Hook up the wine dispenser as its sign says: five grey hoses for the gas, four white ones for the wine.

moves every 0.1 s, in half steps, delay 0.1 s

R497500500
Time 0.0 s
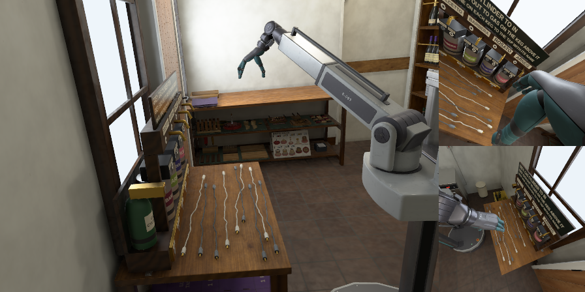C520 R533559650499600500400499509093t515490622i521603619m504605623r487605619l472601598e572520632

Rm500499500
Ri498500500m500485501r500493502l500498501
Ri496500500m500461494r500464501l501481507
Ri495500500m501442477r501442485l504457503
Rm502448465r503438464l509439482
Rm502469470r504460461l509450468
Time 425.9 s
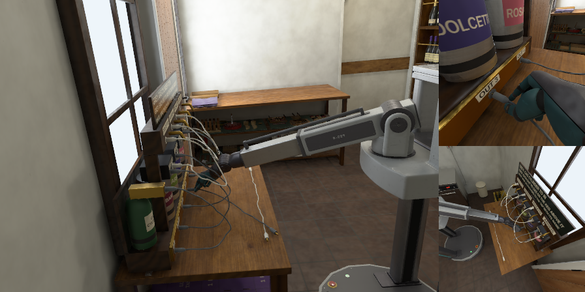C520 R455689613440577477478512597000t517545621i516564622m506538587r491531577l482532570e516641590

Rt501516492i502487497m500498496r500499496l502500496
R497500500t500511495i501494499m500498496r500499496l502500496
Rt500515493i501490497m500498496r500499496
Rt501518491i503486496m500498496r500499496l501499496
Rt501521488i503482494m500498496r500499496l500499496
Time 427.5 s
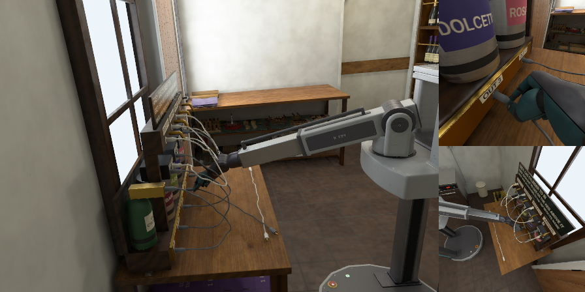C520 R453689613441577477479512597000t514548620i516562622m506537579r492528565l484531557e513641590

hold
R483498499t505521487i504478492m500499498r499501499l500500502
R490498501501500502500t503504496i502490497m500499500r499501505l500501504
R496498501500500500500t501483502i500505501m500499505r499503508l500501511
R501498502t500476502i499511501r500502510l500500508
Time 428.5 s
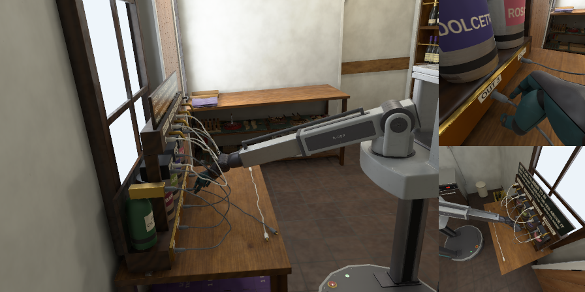C520 R454689613441577477479512597018t515522622i515573623m506537584r492531578l482531568e514641590

Rt500501500m500500501
Rm500500501
Rm500500501
R503500500m500500502
R520498499
R540496500
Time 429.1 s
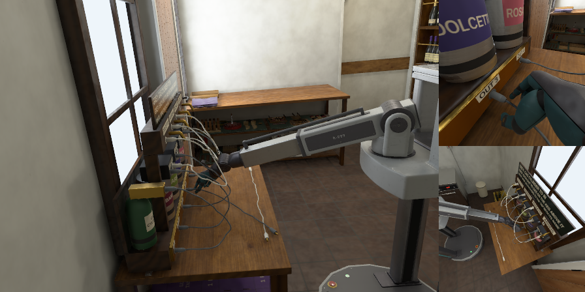C520 R455689613441577477479512597017t515523622i515573623m506537586r492532578l482532571e515641590

R562494504501494502500
R575494506501486504500
R570494510499476508500
R557494514499470511500
R556494512501466510500
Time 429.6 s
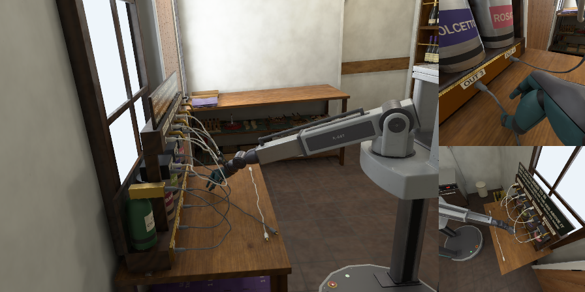C520 R473687615440574470466510593017t515523622i515572623m506537586r492532578l482532571e534640594

R562492507501464507500
R568492502501464507500
R572494498501464507500
R577494494501462504500
R581494493500462503500
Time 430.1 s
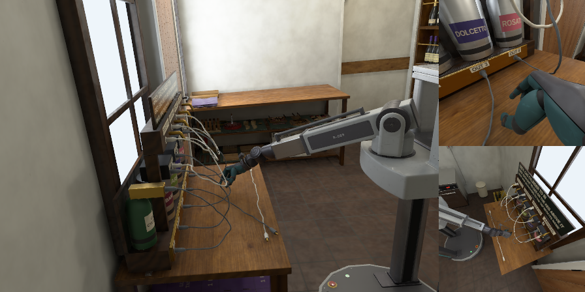C520 R492685615448571452437506577017t515523622i515572623m506537587r492532578l482532571e555641606

R584494490500462503500
R584496487500462503500
R580496486501462502500
R576498481500462500500
R567498473500462500500
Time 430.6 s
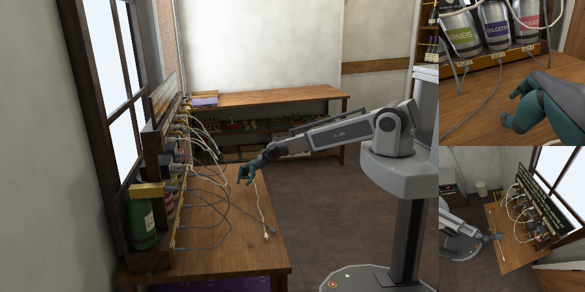C520 R516683612465570438414502551017t515523622i515572623m506537587r492532578l482532571e574640615

R555498465500464500500
R544500456500462500500
R533500447500462500500
R521502439500462500500
R510502430500462500500
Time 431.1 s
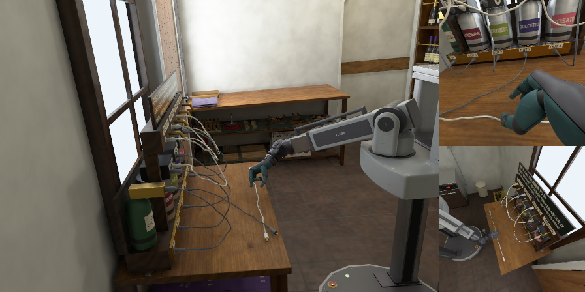C520 R530683600486570430402500520017t515523622i515572623m506537587r492532578l482532571e580639617

R500502421500462500500
R493502413500462500500
R488502410500462500500
R486502408500464500500
R486502408500464500500
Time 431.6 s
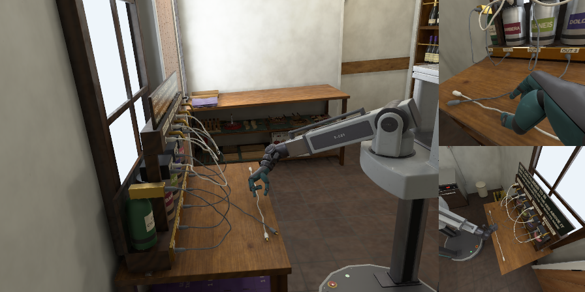C520 R530683577510571430401498485017t515523622i515572623m506537587r492532578l482532571e571640607

R488502410500464500500t500501500i500494499
R488502410500464500500t500504500
R486502408498464501500
R487502416497466500500t500504500
R488502425500470500500t500503500i500501500
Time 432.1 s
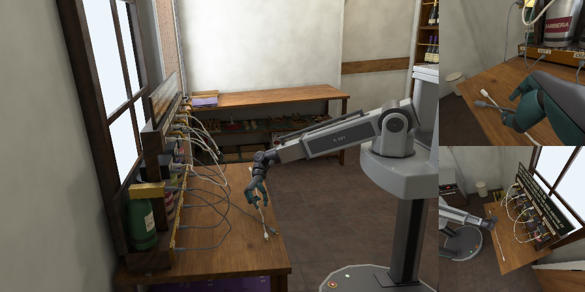C520 R528683552531571437412497453010t515526622i515566622m506537587r492532578l482532571e557640591

R490502440500476500500
R494502457500482500500
R496500477
Rt500502499i500502500
R498500501499500498500t501512496i501491498m500498497r500499497l501500498
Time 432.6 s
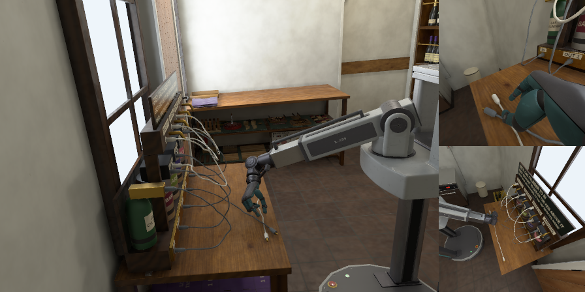C520 R527683540541571443421496439009t515528622i515567622m506537587r492532578l482532571e548641581

Rt500500501i500502501m500499500r500500499l500501500
Ri499502501m500500501
Rt499494502i499504501
Rt500503499i500496499m500501500
R503504495t500499500i500498500m500501500
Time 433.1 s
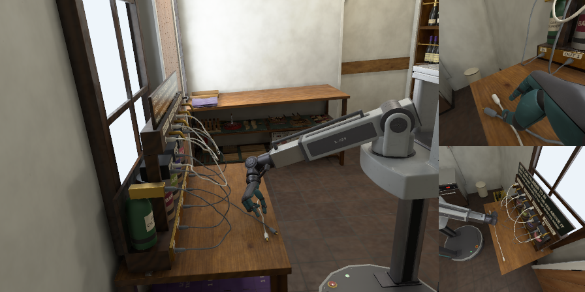C520 R527683541541571443421497439007t515530622i515568623m506536587r492532578l482533570e548641581

R511512482m500500499
R520522472m500500501
R528528462
R530532461
R525538468500498500500
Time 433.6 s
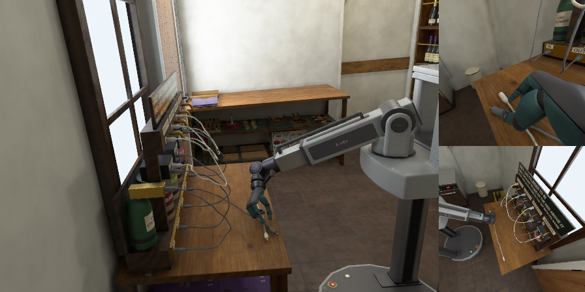C520 R532688533542571443421497439007t515529622i515566623m506537587r492532578l481533570e552644576

R517536477
R508534488
R502524496
hold
hold
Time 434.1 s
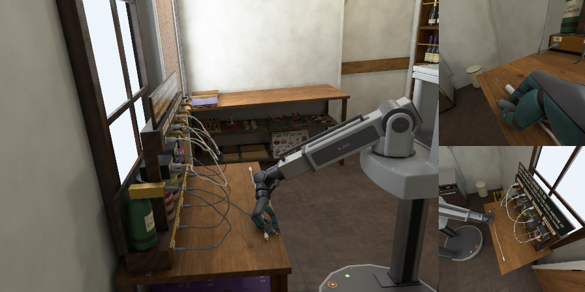C520 R536696529542570443422497438007t517530622i515566623m506537587r492532578l481533570e555652571

Rt497499500
hold
Rt497503500i500496499
Rt498504500i501495499
Ri501497499
R497504500t498504500i500502500
Rt497504500
Ri499504501
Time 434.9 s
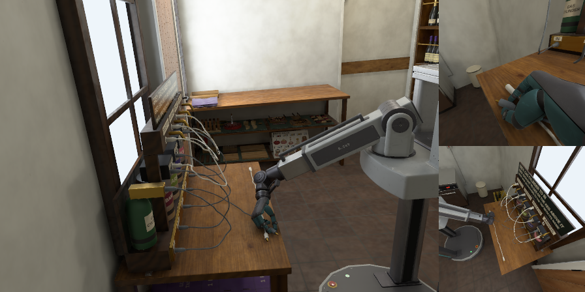C520 R536697529542571443422497438003t518532622i516563622m506537587r492532578l481533570e555652571

Rt497504500i499508501m500500499
R497502500t496505500
hold
Rt496505500
Rt496505499
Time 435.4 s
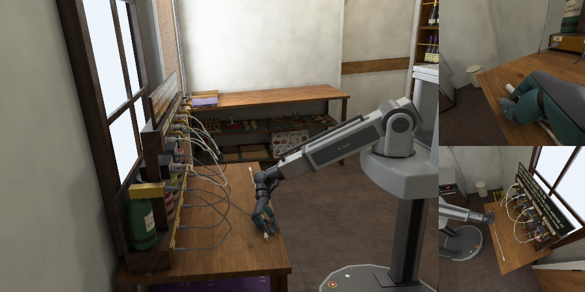C520 R536696529542570443422497438003t519536623i515571623m506537586r492532578l481533570e555652571

Rt496505499
Rt496505499
hold
Rt496504500
Rt496500500i500496500
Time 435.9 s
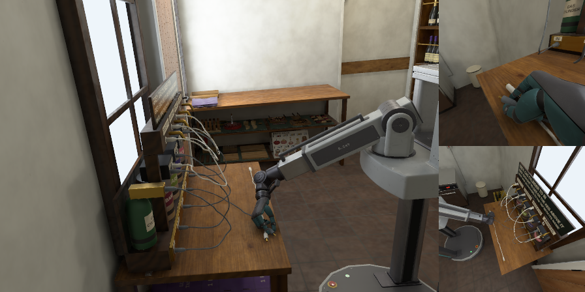C520 R536697529542570443422497438000t518541622i515572623m506537586r492532578l481533570e555652571

Rt497507496i501487498m500499499r500499499l501499499
Rt499514493i503479496m500498496r500499496l501499496
Rt499520490i503477495l502499496
Ri503480495m500498496r500499496l502499496
R498502501m500498496r500499496l502500496
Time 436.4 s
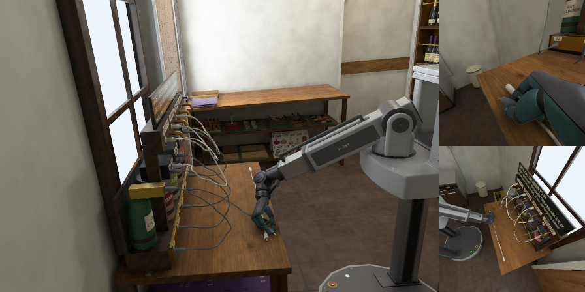C520 R536697529542571443422496438000t518541622i515566623m506535584r492531575l483531567e555652571

R498504501t500518491m500498496r500499496l501500496
Rm500499496r500499496l501499496
Rm501499496r500499496l501499496
Rm501499496r500499496l501500496
R498504501m500499496r500499496l500500497
Rm500499496r500499496
Rm500499496r500500496l500500498
Rm500499496r500500496
R498492501
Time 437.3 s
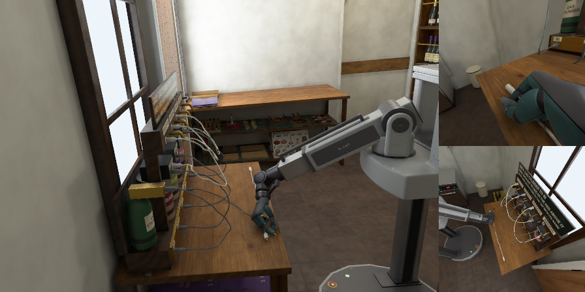C520 R536697529542570443422496438000t519541622i515566623m507532575r492528566l483530557e555652571

R498472501m500500497
R498446510500504500500t500516493i502485497m500500497
R497428524500510500500t500511496i501492498
R494426548502518499500t500509497i501494499
R491432574500526497500t500513495i501492499
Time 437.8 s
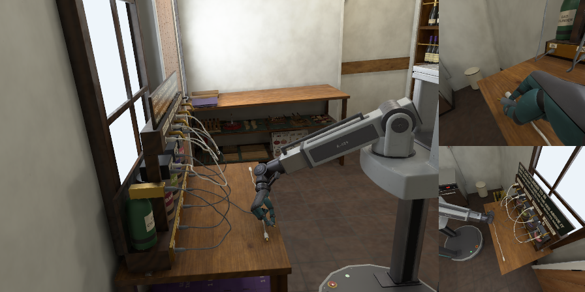C520 R535686531540571442419496441000t517540622i515565623m507532570r492528564l483531556e557642573

R488438590500532497500t501515494i501490498
R487442591500534497500t502517493i502487498
R487442591500534497500t502518492i502484497
R487440591500534497500t502519491i503481495
R487440591500534497500
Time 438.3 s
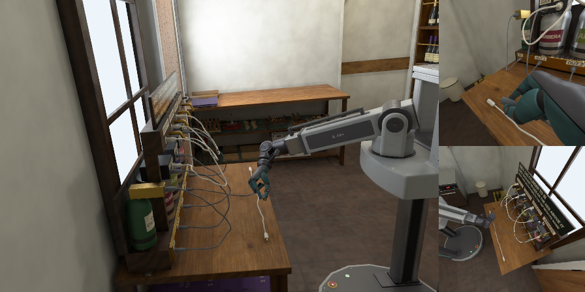C520 R532668554523571433406499467000t517541622i515566623m507532570r492528564l483531556e566627589

R487442591500534497500t502520491
R487442591500534497500
R485442590500534497500
R485440590500534497500
R487440591500534497500
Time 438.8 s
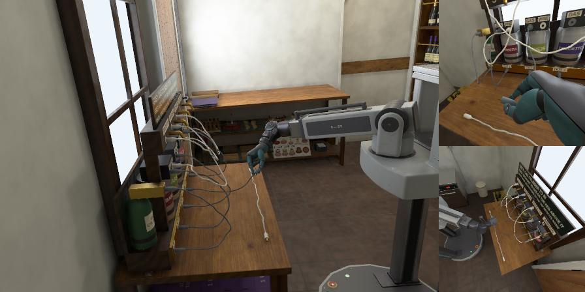C520 R528651580502570429400501499000t517542622i515567623m507532570r492528564l483531556e574613603

R485442590502534499500
R481442585500536497500
R476446576500538497500
R473452563500538500500t503518491i503480495
R469460546500538500500
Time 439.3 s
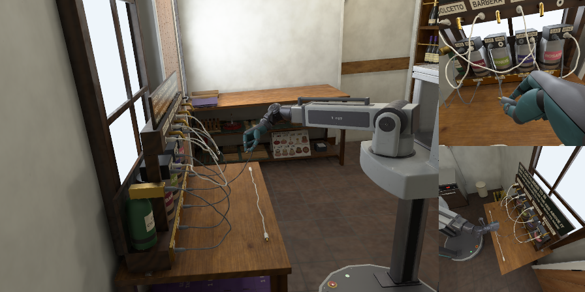C520 R523635604480571432405504532000t518542622i515567623m507532570r492528564l483531556e578599614

R464468532502540499500
R461476516503540500500
R457480503503538503500
R454488493503538500500
R453492485503540500500
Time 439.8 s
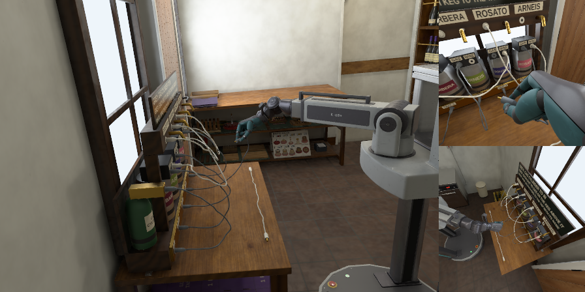C520 R513626612457571444423503563000t519542621i515567623m507532570r492528564l483531556e576592608

R450492482503540500500
R449492481503540500500
R450492480504538502500
R450492480504538502500
R443492483503538500500
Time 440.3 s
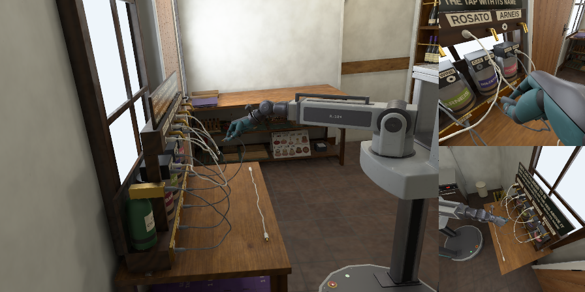C520 R499624608440572465451502587000t519542621i515567623m507532570r492528564l483531556e567590590

R427492487503536500500
R414496493503526500500
R409500502501514502500
R413504510500506500500t501517492
R421506516
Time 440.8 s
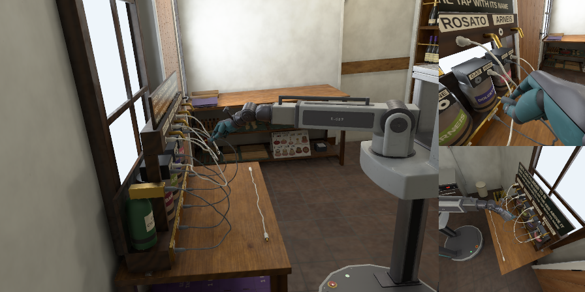C520 R479622606433573483476500597000t519542621i515567623m507532570r492528564l483531556e545589580

R432508519
R442508522t499517492i503478495
R450506522t499515493i503482496
R456506520t498509496i502488498
R469504514t498508497i501490498
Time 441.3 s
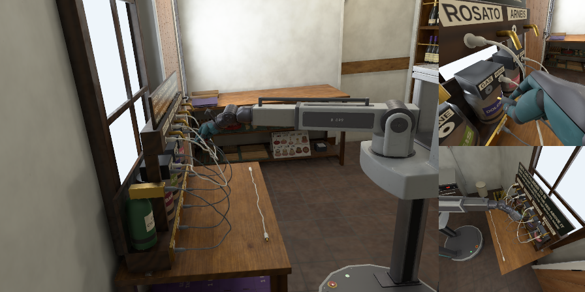C520 R460624611434573484476500597000t518541622i515566623m507532570r492528564l483531556e527590585

R485502508
hold
hold
hold
R500500500
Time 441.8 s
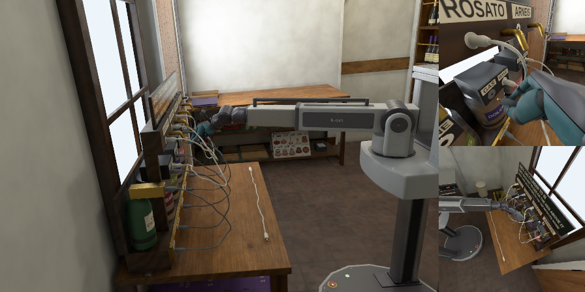C520 R456625613433573484476500597000t515540622i515566623m507532570r492528564l483531556e523591586

hold
hold
hold
hold
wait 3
R493500501500504500500
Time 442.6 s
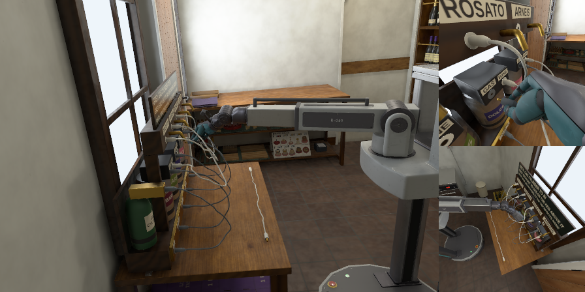C520 R457625613433573484476500597000t515540622i515566623m507532570r492528564l483531556e523591586

R487500501500510500500
R483500499500514500500
R480500499500514500500
R483500499500512500500
R487500501500510500500
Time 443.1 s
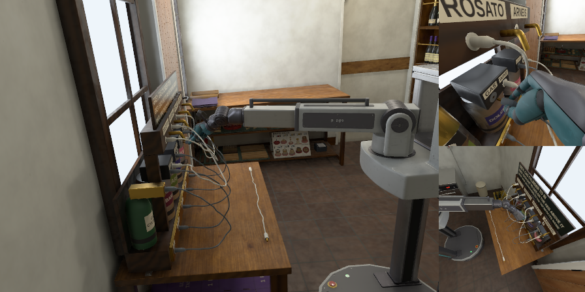C520 R453625613432573490485500599000t515540622i515566623m507532570r492528564l483531556e518590583

hold
R497500500
hold
hold
hold
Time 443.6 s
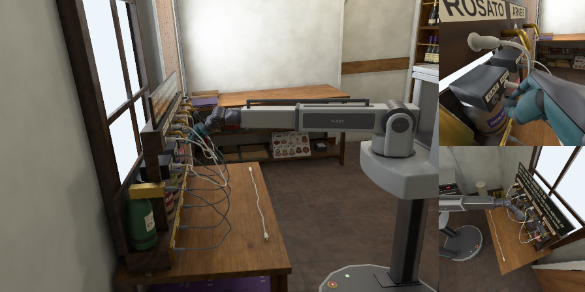C520 R452625613432573493490500599000t515540622i515566623m507532570r492528564l483531556e516591582

R497502500
R496502498
R493502498
R490502501
R490500501
R490500501
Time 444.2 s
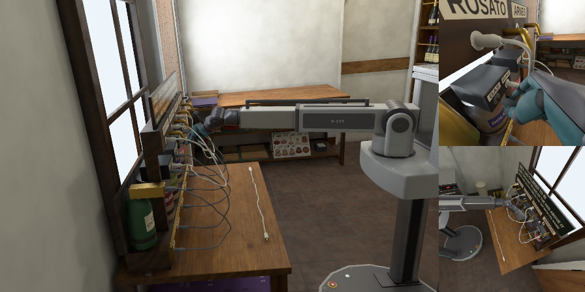C520 R450625613432573493490500599000t515540622i515566623m507532570r492528564l483531556e514591582

hold
Rt502511496i502488498
Rt502513494i502486497
Rt502515494i502484497
Rt503517493i503482496
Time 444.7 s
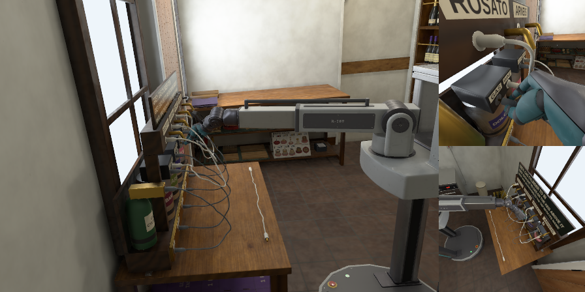C520 R450625613432573493490500599000t515540622i515566623m507532570r492528564l483531556e513591582

hold
Rt503519492i503480495
Rt503520491i503479495
Ri503478494
Rt504529484i505470489l501500501
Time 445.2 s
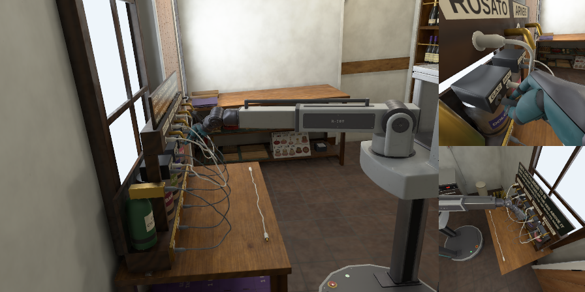C520 R450625613432573493490500599000t515540622i515565623m507532570r492528564l483531556e513591582

R497500497t505530483i506468488
hold
hold
R496500498
hold
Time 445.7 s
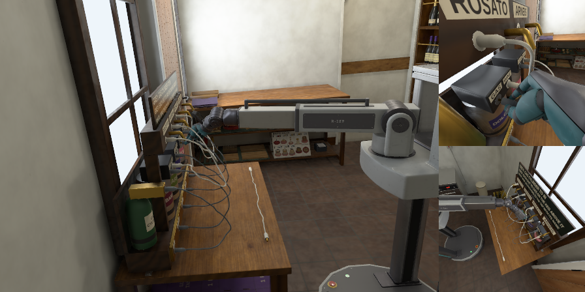C520 R450625613432573493490500599000t515541622i515565623m507532570r492529564l483531556e513591582

R493500498
R489500496
R485500495
R481502493
R482502495
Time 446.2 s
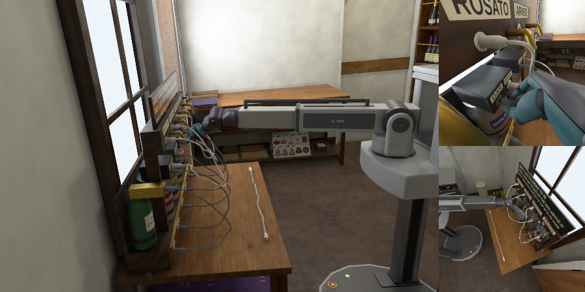C520 R449625613432573493490500600000t514541621i515566623m507532570r492529564l483531556e512591582

hold
hold
hold
hold
R492502497t505526486i506469490m500500501r499500499l500500502
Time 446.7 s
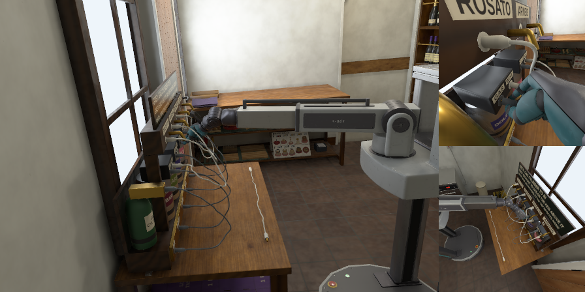C520 R448625612432573493490500600000t514542621i515566623m507532570r492529564l483531556e511591582

R496500498t503512493i503481495m500500503r499500503l500500505
R498498501500500500500t501493499i501496499m500502511r499502510l500501511
R500498503t501485500i500503500m500501512r500501508l499502513
R501498502t500485501m499504513r500501505
R504498499t500488501i500505500r500501503
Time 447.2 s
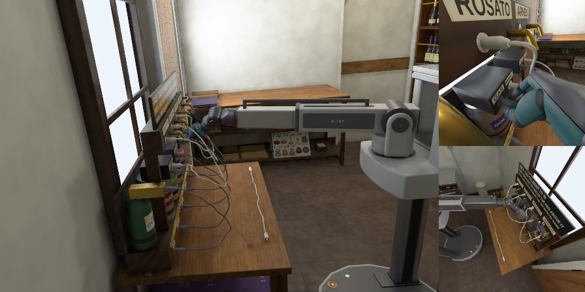C520 R448625613432573493490500600000t515535621i515566622m507533579r492530573l483531565e512590582

R511504501500492494500t500496501r500501503
R520508501502486490500i500502500m500501502
R523508502502484487500i500500501l501500501
R521508503501484489500t500501500
R513506502500490494500i500498500
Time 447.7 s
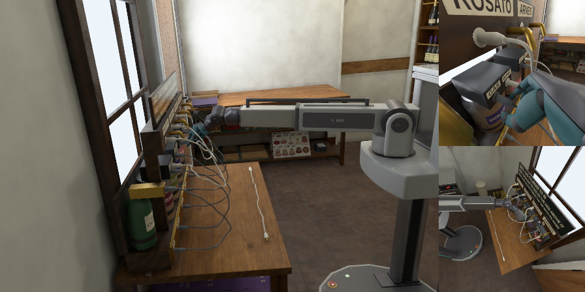C520 R452626613437577489482500598013t515525622i515571623m506536587r492531577l482532570e516589584

hold
hold
hold
hold
R501498502
